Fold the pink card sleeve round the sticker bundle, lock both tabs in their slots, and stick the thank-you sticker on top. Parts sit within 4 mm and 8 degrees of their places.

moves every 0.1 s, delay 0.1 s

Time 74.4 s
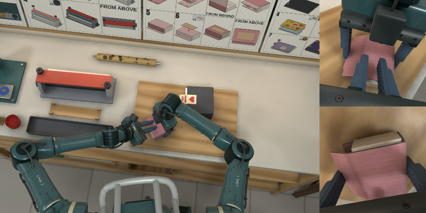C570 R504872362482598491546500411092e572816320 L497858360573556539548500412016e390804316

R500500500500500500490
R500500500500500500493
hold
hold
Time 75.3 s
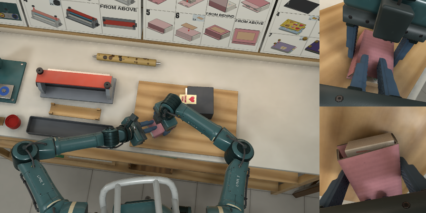C570 R504872362482598490546500411076e572816320 L497861361573556539547500412016e390806316

R498499503
hold
L499504500
R499499502500500500490
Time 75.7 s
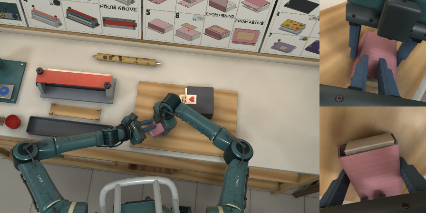C570 R504872362482598490546500411076e572816320 L497861362573555540547500412016e390806316

R499499502500500500490
R499499502500500501490
R499499501500500500495
hold
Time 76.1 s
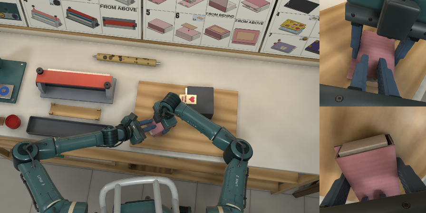C570 R504872362482598490546499411069e571816320 L497861362573555540547500412016e390806316

R499499501501500500495
R500500501 L500505500
R500501501 L500507500
R500501501501501501514 L499509500
R500499501501501501511 L499509499499500501500
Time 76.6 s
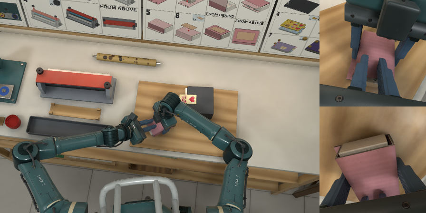C570 R504872362482598490547499412069e571816320 L497861362574555540547500412016e390807316

R500498500 L495501498
R500499500 L490486495e491481498
L483477491499500501484e484475493
L476481487e479479486
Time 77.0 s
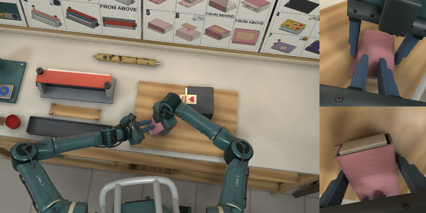C570 R504871363481598490546500411080e572816320 L494858361573556539547500412016e387801314

L478491488e481488485
L489497494e492494493
Le497498498
hold
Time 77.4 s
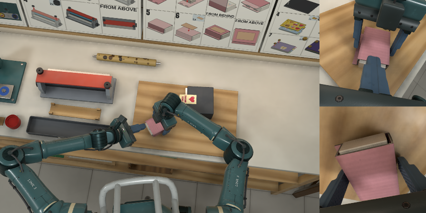C570 R504871362481598491546500411080e572816320 L487854357573556539547500412000e381798310

hold
hold
hold
R500493500500500500504 L500500500
R500484500
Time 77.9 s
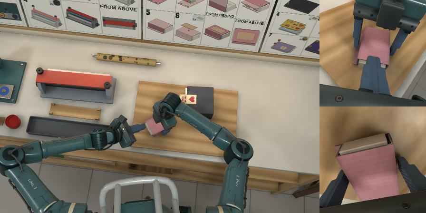C570 R504871362481598491546500411080e572816320 L487854357573556539547500412000e382798310

R500474500
R500470499500496500500 L499500501499500499515
R500479500504479501500 L495500508493499497500
R500492500507461503500 L492500515486498495530
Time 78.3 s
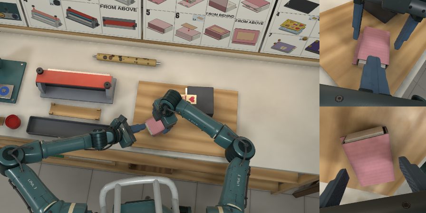C570 R504860363481598491550501414084e573811322 L487854358574556538547498412004e382795311

R500500500507459504500 L493499517485497495500
R501500500506464504500 L489496520489496496500e537434521
R501500500506469503500 L488496519491496497500e526459511
R500500500507464503500 L491498518488497496500e520479508
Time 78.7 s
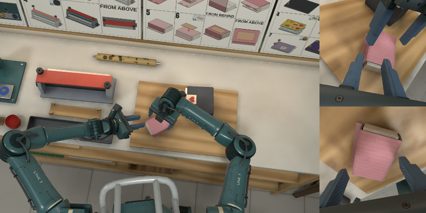C570 R504860362481598490588512453084e573810322 L483853365576557531550479416030e394772319

R499501500509456504500 L496499521484497495500e520491510
R500500500510450505500 L504498523482496495500e524495512
R500500500510448505486 L512498522481495495500e526499513
R503500500512459505500 L519498518481495494500e528504514
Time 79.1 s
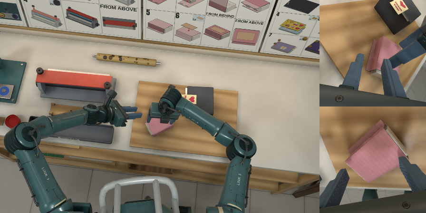C570 R504860362481598491597520517084e573809322 L483852374579558522552458426030e404769323

R508500499514478506476 L523497516482496493500e528506513
R510500498515491507500 L526497513483496493500e527509512
R507499499516494507480 L527497511482496494500e528509511
R506499499516495507500 L528498509482495494500e527511510
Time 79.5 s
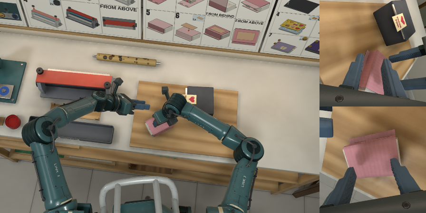C570 R507860362475597504584520550052e584810317 L493851380583554511550435442030e416773329

R509499498516495508480 L527498509483495494500
R511498497516495508500 L528497508483496493500
R512498497516495508480 L528497508483496493500
R510498497516495507500 L528498508482496494500e524519504
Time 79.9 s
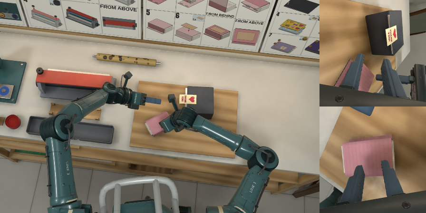C570 R510859361464590524578515560024e596813308 L505850384587549503546419464030e427778332

R508498498516495507481 L528499508482496494500e520525503
R507497498516494508500 L527502506483496494500
R508498498516494508500 L525506503483496494500
R508500498516495507500 L518506501487497495500
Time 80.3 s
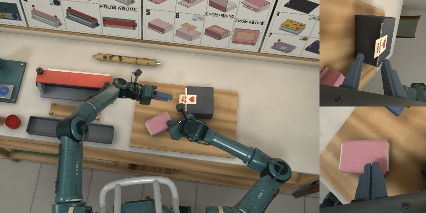C570 R514858360452578541572508569000e605815298 L516850386591541496540409489030e437789333

R507503498516495507500 L508504501494498497500
R504503498512496506500 L501501501
hold
R500500500
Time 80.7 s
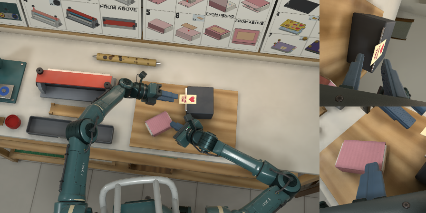C570 R516859359443564552567500574000e610817290 L519851386593537495537407498030e439792333

hold
L500500500500500500496
L504500500
L509501501500500500488
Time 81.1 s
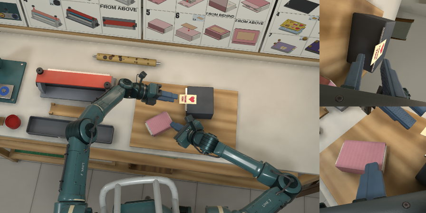C570 R516859359443564552567500574000e610818290 L520851387593537495537407498026e439792333

L514502501
L515502500
L512501500
hold
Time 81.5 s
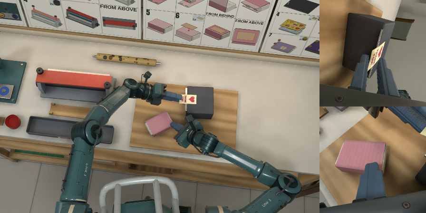C570 R516859359443564551567500574000e610818290 L525852387593537495537407498016e443794332

hold
L499500500500500500484
L500500500
hold
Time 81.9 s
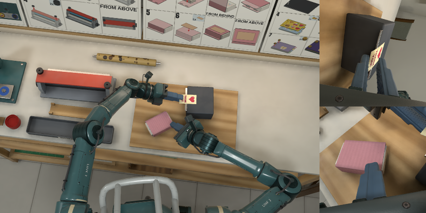C570 R516859359443564551567500574000e610817290 L526852387593537495537407498005e444795332

hold
hold
hold
hold
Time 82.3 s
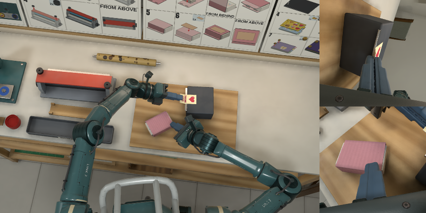C570 R516859359443564552567500574000e610817290 L526851387593537495537407498000e444794332

L493493498
L483477495
L475474489500496501500
L473487481500491501500
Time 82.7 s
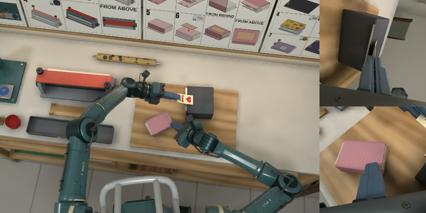C570 R516859359443564551567500574000e610818290 L520845385593537497537407499000e435784333

L473500474500488500500
L471504471500487500500
L470506469500486500500
L470507468499486500500
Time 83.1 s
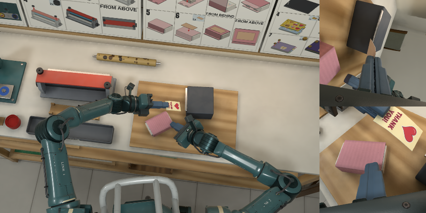C570 R516859359443564551567500574000e610817290 L508845373591537516537407506000e412779329

L473509469499487500500e439534475
L478511475500489500500
L483513481500491500500
L489515484500492500500
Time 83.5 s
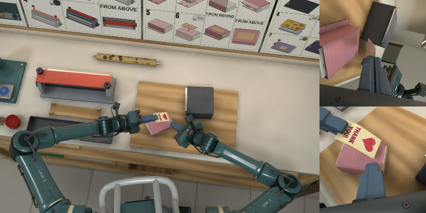C570 R516859359443564551567500574000e610817290 L498850363588537530535407512000e390795318

L495515492500491500500e482569466
L500515500500491500500e495568469
L501514505500491500500e504554475
L501509505500494499500
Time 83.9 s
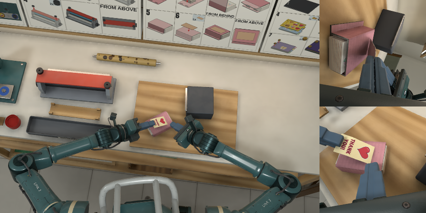C570 R516859359443564551567500574000e610817290 L497856362583538541534408517000e386821305

L500503502500497499500
hold
hold
R487500512 L502503499
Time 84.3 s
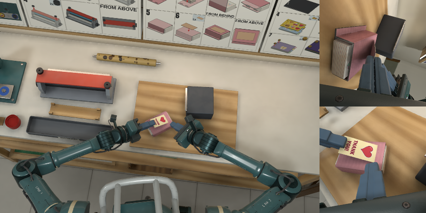C570 R516859359443564551567500574000e610817290 L497857362582537543533407518000e386824304

R475501523 L502506497
R478505521 L501508497
R489509510 L499508498
R497511503
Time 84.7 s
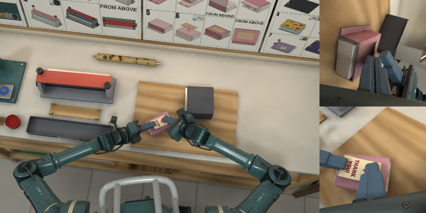C570 R509861367443564551567500574000e603821298 L497860361582537543533407518000e387826303

R499512501 L500502500500500500514
R501508500 L500497500500500500513
L499495499
L494497497
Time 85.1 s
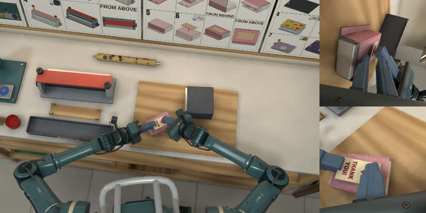C570 R508863367443564552567500574000e602822297 L497859361582537543533407517013e387826302

R501504500499501499500 L490498496
L489499494
L490500494500500500487
L495497497
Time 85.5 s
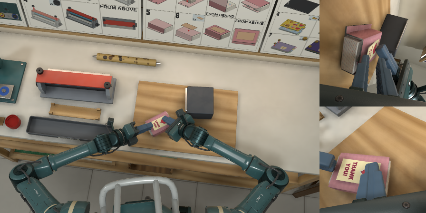C570 R508863367443564552568500574000e602823297 L493859359582537543533407518005e383824300

L504495503
L521499512500499500500e518510513
L533505517
L527511513
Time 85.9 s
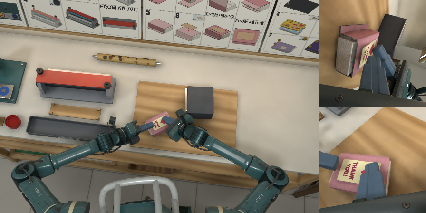C570 R508863367443564552568500574000e602823297 L500858362582537544533407518000e389828304

L510514505
L500511500
R500503499 L499505499
R500499500 L499500499
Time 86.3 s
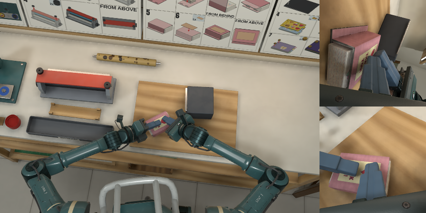C570 R508863367443564552568500574000e602823297 L503861364582536544532407517000e392830305

R499494500 L497495498
R494494497 L491495495
R488498493e496501504 L486497493
R490505493 L489505494
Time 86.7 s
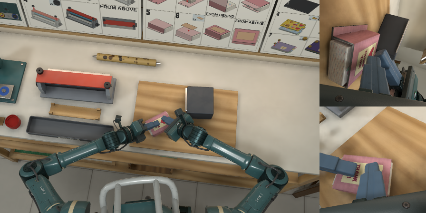C570 R506862365444564552568500574000e601823298 L500860362582537544533407518000e389829303

R496508498 L496509497
R501508500
R501502500 L500503500
R502494498 L499494499
